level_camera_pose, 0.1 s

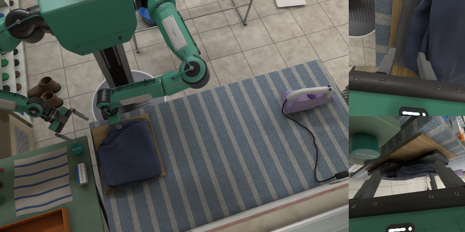R -448 1129 395, 71 65 -27, 36 0 93, 110. L -275 1132 434, 3 100 -8, 30 -8 -95, 44. Base. Camera 2037, -1 93 38, 100 1 0
R388782349571565473536500593110 L431783359503600492530492405044 B500500500

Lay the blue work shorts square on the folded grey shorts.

L431786359503600491530491405044
